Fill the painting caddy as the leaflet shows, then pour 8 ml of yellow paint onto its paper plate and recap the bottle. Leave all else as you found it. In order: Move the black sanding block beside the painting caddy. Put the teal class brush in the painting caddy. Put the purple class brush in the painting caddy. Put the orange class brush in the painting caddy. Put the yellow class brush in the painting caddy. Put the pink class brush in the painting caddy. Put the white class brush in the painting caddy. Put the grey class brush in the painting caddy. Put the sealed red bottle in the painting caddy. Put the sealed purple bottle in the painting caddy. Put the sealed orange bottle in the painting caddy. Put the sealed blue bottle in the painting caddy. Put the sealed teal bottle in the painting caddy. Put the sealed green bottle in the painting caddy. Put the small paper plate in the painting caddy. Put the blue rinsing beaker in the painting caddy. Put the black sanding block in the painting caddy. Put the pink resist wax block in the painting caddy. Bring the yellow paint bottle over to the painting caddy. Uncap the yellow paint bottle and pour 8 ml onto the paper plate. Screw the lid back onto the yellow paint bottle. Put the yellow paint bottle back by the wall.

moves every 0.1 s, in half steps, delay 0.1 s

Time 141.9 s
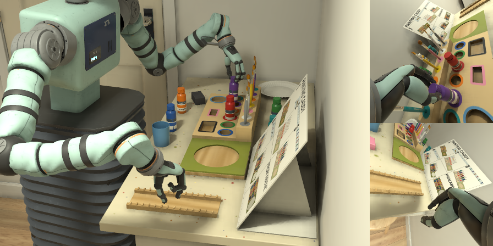C526 R484665489500600500587500550012t513522604i513556606m505536562e395634490 L538662669500600500440500580020t513477604i518444605m504444605e466657701

hold
hold
hold
L500498500
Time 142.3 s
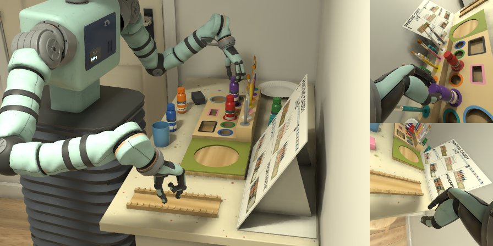C526 R484665489500600500587500550012t513522604i513556606m505536562e395634490 L538662670500600500440500580020t512477605i518444605m503444605e466657701

hold
L500496500
hold
hold
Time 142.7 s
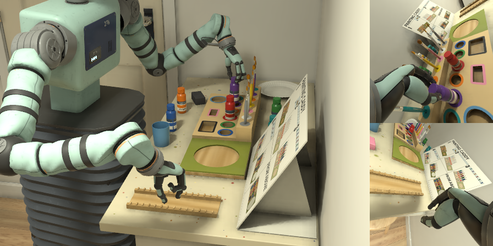C526 R484665489500600500587500550012t513522604i513556606m505536562e395634490 L539662669500600500440500580020t512477605i518444605m503444605e466657701

L498502501499500503500
L497508499500500504500
L497510499
L498514501
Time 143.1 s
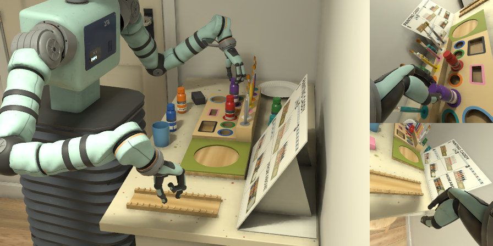C526 R484665489500600500587500550012t513522604i513556606m505536562e395634490 L538664669498600500440499580020t512477605i518444605m503444605e467657701

L498518501
L498518501
L498510501
L498502501
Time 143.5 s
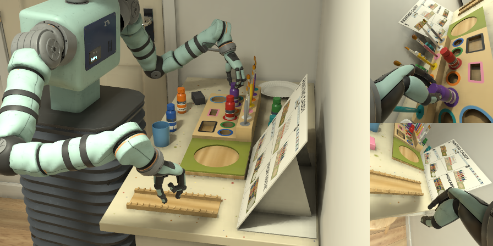C526 R484665489500600500587500550012t513522604i513556606m505536562e395634490 L538668669498600500440499580020t512477605i518444605m503444605e465659699

hold
hold
L499498503t501492498i499505499m500503499
L499500503t500497500i500502500m500501500
L498498501t500501500i500499500m500499500
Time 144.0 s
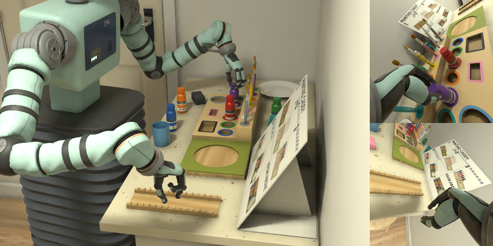C526 R484665489500600500587500550012t513522604i513556606m505536562e395634490 L538669669498600500440499580021t512477605i518444605m503444605e465659698

L498496501t500501500i500499500
Lt500502500i500498500m500498500
L496492501t500502500i500497500m500497500e503502497
L482476503t500506500i500494500m500494500
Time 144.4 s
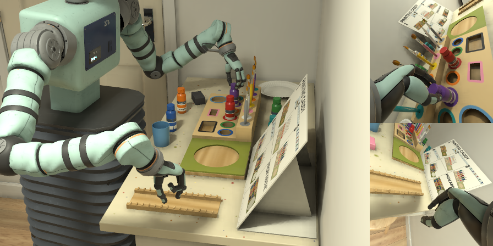C526 R484665489500600500587500550012t513522604i513556606m505536562e395634490 L538668669498600500440499580024t512479605i518443605m503443605e465659698

L465462503500502500500t500502500i500498500m500498500
L444466504500514500500t500505500i500495500m500495500
L429480505500526500500i500497500m500497500e462488536
L425490505498534501500e457492529
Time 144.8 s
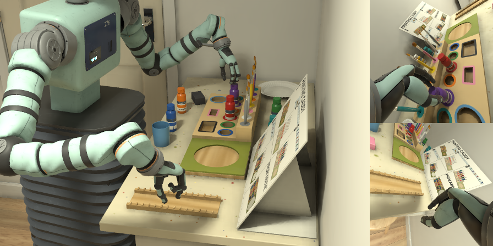C526 R484665489500600500587500550012t513522604i513556606m505536562e395634490 L531663670499600500444499583032t512483605i518438605m503438605e461657704

L424494503498536501500e456490529
L424496503498534501500e454488530
L424498503498534501500t501500500e452486526
L425498505500534500500e452486525
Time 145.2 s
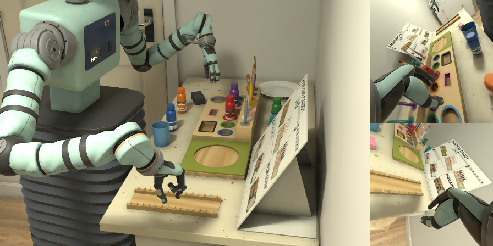C526 R484665489500600500587500550012t513522604i513557606m505536562e395634490 L515661670500600500466500594038t512486605i518436605m503435605e451655710

L425498505500534500500e453484522
L424502503498536501500e452484520
L427504504499534503500e450486515
L441512503499526503500
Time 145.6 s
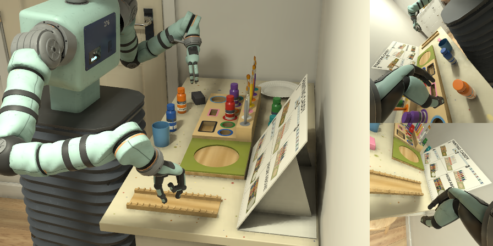C526 R484665489500600500587500550012t513522604i513556606m505536562e395634490 L499662671501600500491500600038t513486605i518436605m503435605e440652715

L458518503500516500500
L477512502500508500500
hold
hold
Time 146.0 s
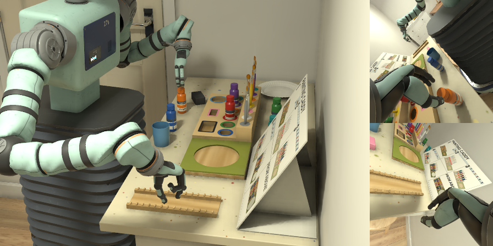C526 R484665489500600500587500550012t513522604i513556606m505536562e395634490 L489665672501600500505500600038t513486605i518436605m503435605e431652715

hold
L498512501
L498526501
L501528502501500502500
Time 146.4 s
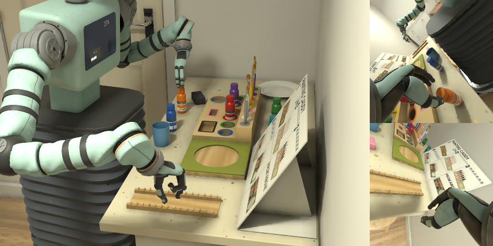C526 R484665489500600500587500550012t513522604i513556606m505536562e395634490 L489666672500600500505500600038t513486605i518436605m503435605e431652714

L501524502t500496500i500503500m500503500
L500514500t500494500i500505500m500505500
L498504501t500494500i500505500
L499500503t500494500i500505500m500505500
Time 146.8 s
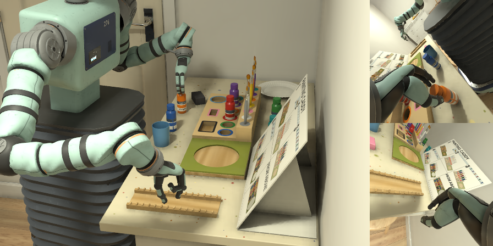C526 R484665489500600500587500550012t513522604i513557606m505536562e395634490 L490672672499600500505500600033t513483605i518438605m503438605e429655710

L499500503t500495500i500505500m500505500
L498500501t500495500i500505500m500505500
L498500501t500500499i500501500m500505500
Lt500497499i500501500m501500500
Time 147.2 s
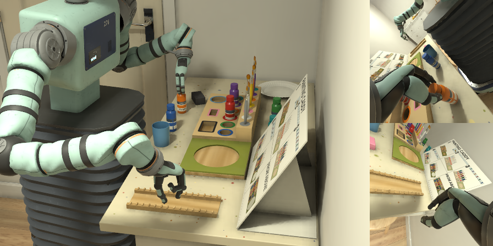C526 R484665489500600500587500550012t513522604i513556606m505536562e395634490 L490672672499600500505500600023t513478605i518443606m503444605e429655710

Lt500492498i499504499m500500499
Lt501488497i499506498m500501499
Lt500490498
L498494501m500503499
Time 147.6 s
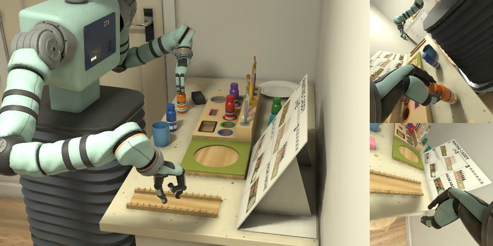C526 R484665489500600500587500550012t513522604i513556606m505536562e395634490 L490672672499600500505500600021t513477604i518444605m503444605e429655710

L502468499500498500500e515492516
L510442498500496500500t501491498e533482532
L538438488499490498500i500506499e562480534
L566448477498482501500t501489497i500507498m500504499e585486522
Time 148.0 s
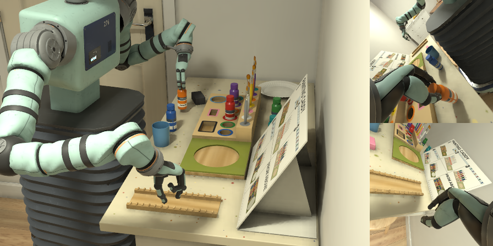C526 R484665489500600500587500550012t513522604i513556606m505536562e395634490 L491666671499600501504499600021t512477605i517444605m503444605e433653714

L583466471498480501500t501488497i500508498e594498499
L591484468499480498500e590510479
L592494467499478498500e584514468
L594496467499478498500m501504499e581512459
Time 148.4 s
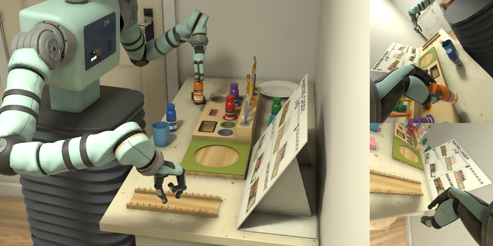C526 R484665489500600500587500550012t513522604i513556606m505536562e395634490 L508659665499600500490500599020t513477604i518444605m503444605e453652714

L594498467499480498500e575510450
L589502469499480498500e567510445
L569512474501486497500
L544520481500492496500
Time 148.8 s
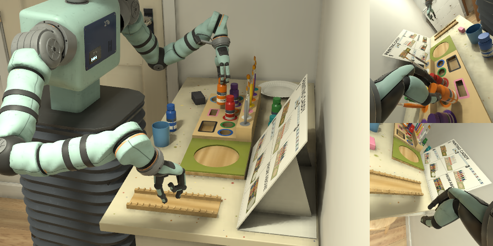C526 R484665489500600500587500550012t513522604i513556606m505536562e395634490 L529659658498600500474500597020t513477604i518444605m503444605e470653705

L522514492
hold
L498498501
hold
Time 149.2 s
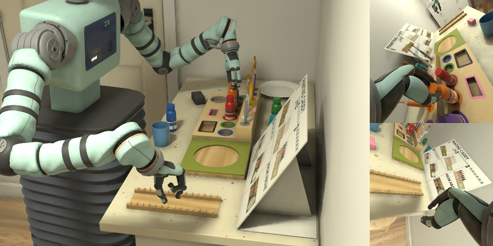C526 R484665489500600500587500550012t513522604i513556606m505536562e395634490 L535662655500600500471500596020t513477604i518444605m504444605e473655699

hold
L498502501499500498500
L499508503497500497500
L499512503
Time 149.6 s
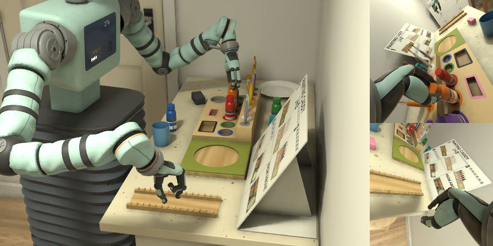C526 R484665489500600500587500550012t513522604i513556606m505536562e395634490 L535663655501600500471500596020t513477604i518444605m504444605e472656699

L499516503t502489497
L498520501
L496522501e489514481
L496512501
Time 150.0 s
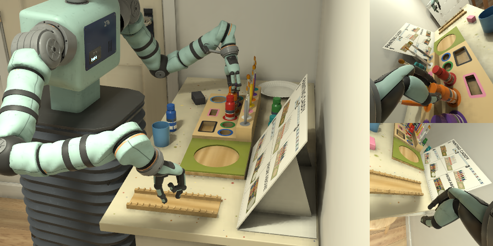C526 R484665489500600500587500550012t513522604i513556606m505536562e395634490 L535667655501600499471502596020t513477604i518444605m504444605e470658697

hold
hold
L501500502t501491498i499506499m500503499
Lt500497500i500502500m500501500
Lt500501500i500499500m500499500
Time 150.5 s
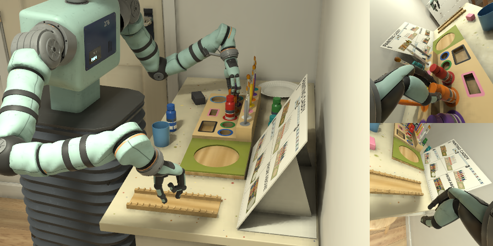C526 R484665489500600500587500550012t513522604i513556606m505536562e395634490 L535669655501600499471502596021t513477605i518444605m503444605e469659695

L498498501t500501500i500499500m500498500
L498496501t500502500i500498500m500498500
L496492501t500502500i500498500m500497500
L481476494t500506500i500494500m500495500
L463460488500504500500t500502500i500498500m500499500
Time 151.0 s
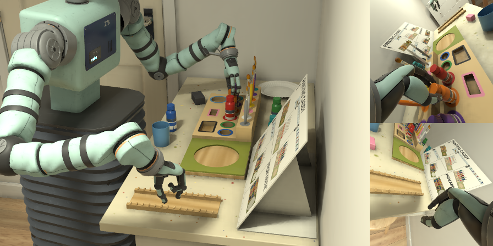C526 R484665489500600500587500550012t513522604i513556606m505536562e395634490 L535668655501600499471502596027t513480605i518441606m503441605e469659695

L449466483500518500500t500505500i500495500m500495500
L441480479500530500500i500497500e493492522
L438490478500536500500e493494515
L438494478499538503500m500499500e494492517
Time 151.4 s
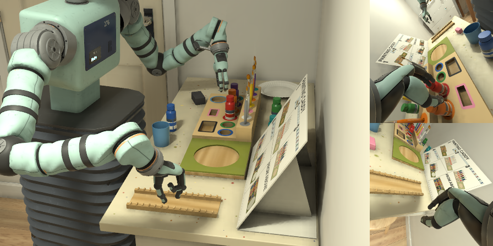C526 R484665489500600500587500550012t513522604i513556606m505536562e395634490 L523662651502600499486501599037t513485605i518436606m503436605e467657701

L438496478499538503500e496492517
L438496478501538502500e497492514
L438496478501538502500
L438496478499536503500
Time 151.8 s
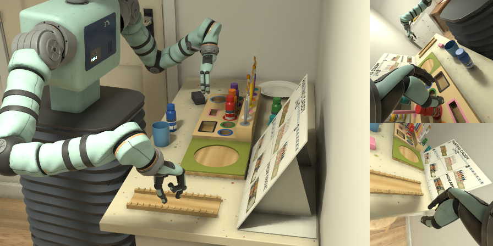C526 R484665489500600500587500550012t513522604i513557606m505536562e395634490 L510661646502600500514500599038t513485605i518435606m503435605e466655704

L438498476499536503500
L438498476501538502500
L438498478501538502500e509498501
L438498478499538503500e509502495
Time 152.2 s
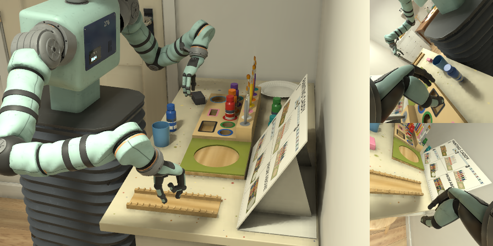C526 R484665489500600500587500550012t513522604i513557606m505536562e395634490 L497661641501600500541500591038t513486605i518435606m503435605e466653707

L438500478499538503500e509500495
L440502478501536502500e510502492
L451510482500528500500
L463516488498518501500
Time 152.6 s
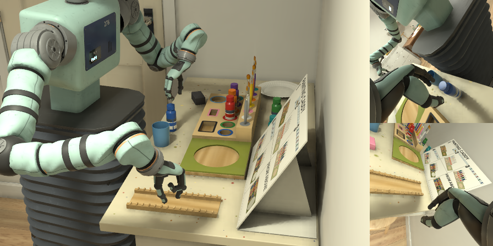C526 R484665489500600500587500550012t513522604i513556606m505536562e395634490 L484662636501600500564499577038t513486605i518435606m503435605e468654706

L481512494
hold
hold
hold
hold
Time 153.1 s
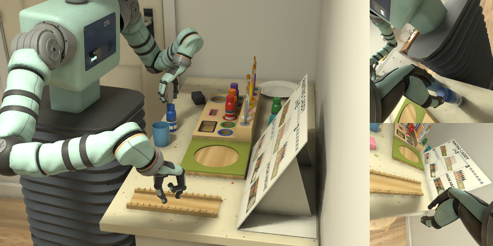C526 R484665489500600500587500550012t513522604i513557606m505536562e395634490 L481665635500600500568500573038t513486605i518435606m503435605e466655704

L496510501
L496524501
L497528499503502501500
L497524499t500496500i500504500m500503500
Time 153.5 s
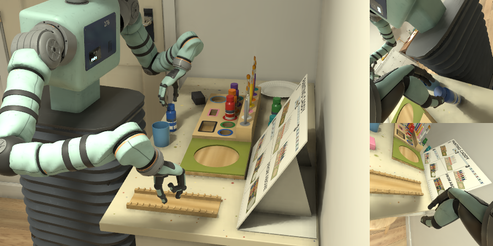C526 R484665489500600500587500550012t513522604i513556606m505536562e395634490 L480668635500600500568500573038t513486605i518435606m503435605e463657703

L498514501t500494500i500506500m500505500
L499506503i500506500m500505500
Lt500495500i500506500m500505500
L499500503t500495500i500506500m500505500
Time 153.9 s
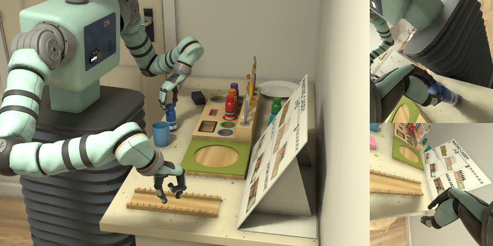C526 R484665489500600500587500550012t513522604i513556606m505536562e395634490 L480672634499600501568500573027t513480605i518441606m503440605e461658702

L498500501t499495500i500506500m500505500
L498500501t499500500i499502500m500505500
Lm500506499
Lt501493498i499505498m500501499
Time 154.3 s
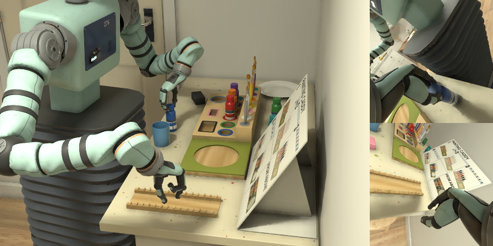C526 R484665489500600500587500550012t513522604i513556606m505536562e395634490 L480672634499600501568500573023t513480605i518445606m503445606e461658702

Lt501487497i500507498
hold
Lm500502499
Lt501490498
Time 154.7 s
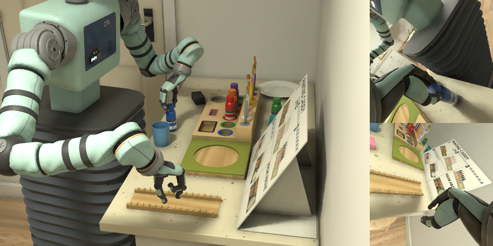C526 R484665489500600500587500550012t513522604i513556606m505536562e395634490 L480672634499600501568500573021t512478605i518445606m503445605e461658702

L501484502500498500500e506500500
L503458501500494500500
L516442492499488498500
L540442481497476499500t501489497i499508498
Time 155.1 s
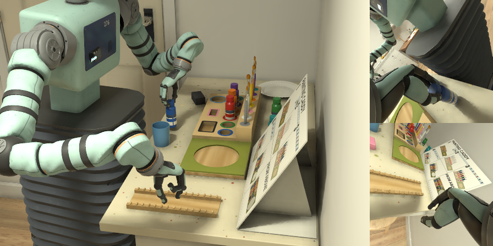C526 R484665489501600500587500550012t513522604i513557606m505536562e395634490 L481666634500600501566499575021t512478605i518445606m503445605e464657703

L559456474498468501500t501488497i499509498m500503499e554490478
L570474470500468500500t501487497i499510497e544500464
L575486466500468500500
L576494463499466498500m501504499
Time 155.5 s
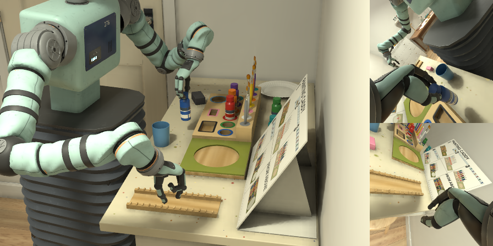C526 R484665489500600500587500550012t513522604i513556606m505536562e395634490 L495659628499600501547500588020t512478605i518445606m503445605e476654699

L577498465499466498500t502487497e522510451
L577498465497466499500e520512445
L577500465499466498500e520508445
L575502466499466498500e518508444
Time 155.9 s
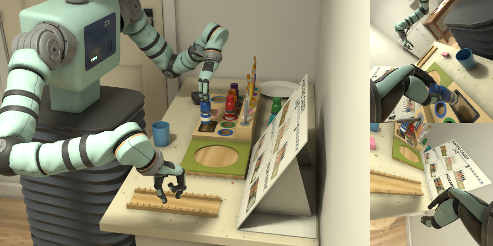C526 R484665489500600500587500550012t513522604i513556606m505536562e395634490 L512659619499600500523500597020t513478605i517445606m504445605e482655689

L565508469499472496500
L547518478500482496500
L526518488501492497500
L509508496
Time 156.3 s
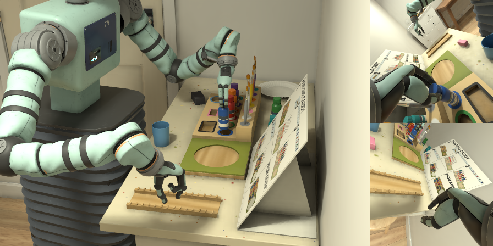C526 R484665489500600500587500550012t513522604i513556606m505536562e395634490 L525662613499600500506500600020t513478605i517445606m504445605e485656679

hold
hold
hold
L499502503497500499500
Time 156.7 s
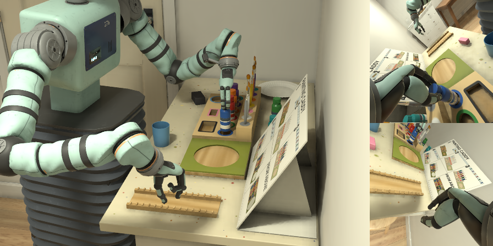C526 R484665489500600500587500550012t513522604i513556606m505536562e395634490 L525662612500600500506500600020t513478605i517445606m504445605e485657677

L500508504496498500500
L498512505
L497516503
L499520503e484510487
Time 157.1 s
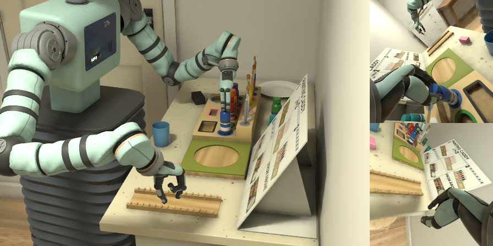C526 R484665489500600500587500550012t513522604i513557606m505536562e395634490 L525665613500600499505501600020t513478605i517445606m504445605e483658677

L498520501e484510487
L498512501e491506493
Le499502496
hold
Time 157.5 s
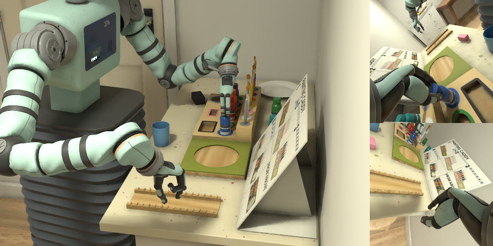C526 R484665489500600500587500550012t513522604i513557606m505536562e395634490 L525669613500600499505501600020t513478605i517446606m504445605e480660675

hold
L499500503t501493499i500504499m500501500
Lt499500500i500501500m500501500
Lt500501500i500499500m500499500
L501498502t500501500i500498500m500498500
L501496502t500502500i500497500m500497500
L499490503t500502500i500497500m500497500
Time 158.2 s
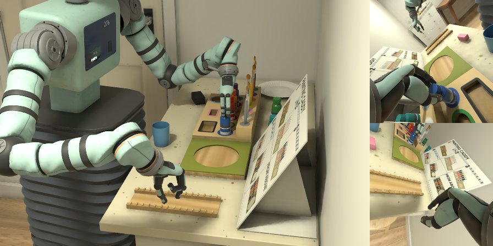C526 R484665489500600500587500550012t513522604i513556606m505536562e395634490 L526669613500600499505501600024t512480605i518444606m504444605e480660675

L497466503t500506500i500493500m500494500
L499438503498502501500t500500499i500498500m500499500
L501418502500508500500t500504500i500495500m500495500e560456518
L503406501500516500500m500496500e572442516
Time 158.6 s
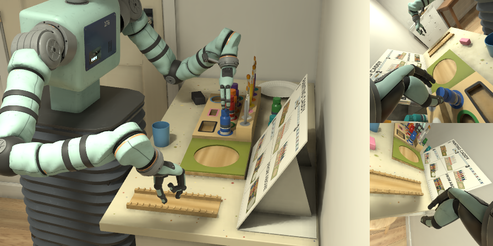C526 R484665489501600500587500550012t513522604i513556606m505536562e395634490 L526659613500600498506502600032t512483605i518439606m504440605e484657678

L513402500500518500500t500503500e579430511
L526406496501518502500e577424501
L550422492501518502500e570426482
L572440488500518500500e559432465
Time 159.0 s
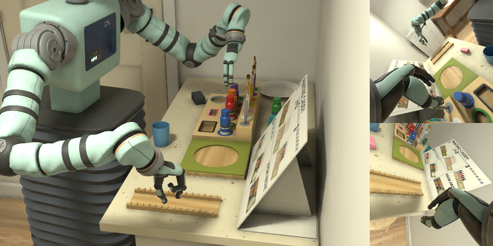C526 R484665489501600500587500550012t513522604i513556606m505536562e395634490 L530639612499600499520501598038t512486605i518435606m504435605e501642680

L586464485499518498500e548442450
L592488485499520498500e537452439
L591514485499518498500e527462430
L584534486499518498500
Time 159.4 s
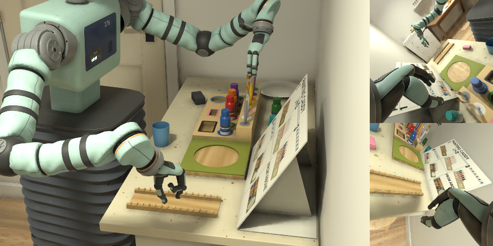C526 R484665489500600500587500550012t513522604i513556606m505536562e395634490 L550634608499600499534501594038t512486605i518435606m504435605e512628670

L566560488500518496500
L544582492500518496500
L520592497500518496500
L504594500500516496500
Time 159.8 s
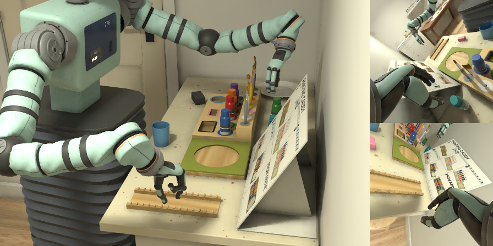C526 R484665489500600500587500550012t513522604i513556606m505536562e395634490 L563648605498600499547502588038t512486605i518435606m504435605e515623656

L499582503503512497500
L497560503501508497500
L497532503
hold
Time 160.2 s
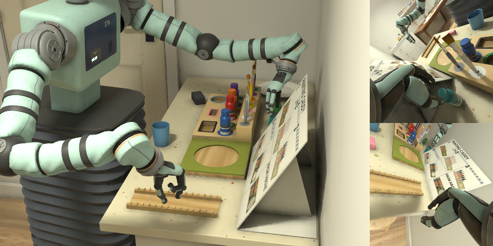C526 R484665489500600500587500550012t513522604i513556606m505536562e395634490 L564664605499600499554501584038t512486605i518435606m504435605e513625651

hold
hold
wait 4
L497510503
L497522503502502499500
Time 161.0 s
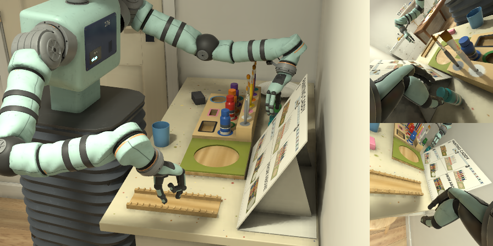C526 R484665489500600500587500550012t513522604i513556606m505536562e395634490 L564665605500600500554500584038t512486605i518435606m504435605e512626651

L497526503
L497524503t501496500i500505500m500503500
L496514501t501493500i500507500m500505500
Li500507500m500505500
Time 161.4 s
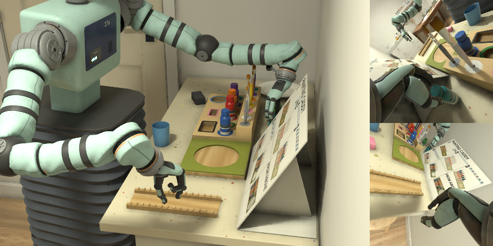C526 R484665489500600500587500550012t513522604i513556606m505536562e395634490 L564671605500600500555500584037t512486605i518436606m504436605e512626650

L497498503t500495500i500507500m500505500
L497500503t500495500i500507500m500505500
Lt500498500i500508499m500505500
Lt500500499i500502499m500505500
